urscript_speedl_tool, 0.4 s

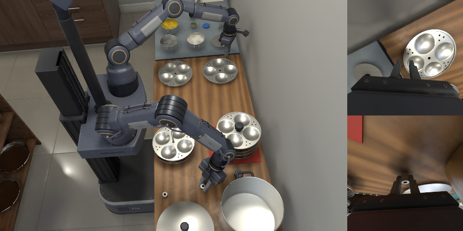R 35 1254 519, -39 87 -30, 60 0 -80, 21. L 209 1205 1285, -3 100 -6, -46 -7 -89, 22. Base. Camera 1276, -6 81 58, 100 7 0

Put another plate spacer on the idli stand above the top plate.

speedl(in_tool([-0.045, -0.114, -0.102, 0.03, -0.02, 0.03]), a=5) # right
rq_move(255) # right
speedl(in_tool([0.000, 0.000, 0.000, 0.00, 0.00, 0.00]), a=5) # left
rq_move(205) # left
set_base([0.000, 0.000, 0.000])
